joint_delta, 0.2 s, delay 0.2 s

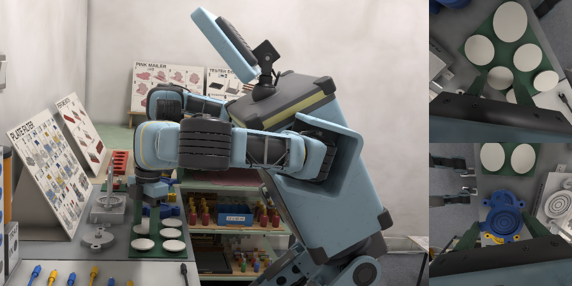R joints 131 23 -91 116 -82 89 -13, 404 -47 102, 0 0 -100, 96 28 0, 90. L joints 134 37 -108 116 -86 76 -65, 452 143 38, 0 0 -100, -61 79 0, 55. Torso joints 335. Base. Camera 467 1206 484, -16 -97 -20, -99 14 9

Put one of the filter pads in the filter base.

R573609544593595535600490 L519421531439549522660497 B500500500
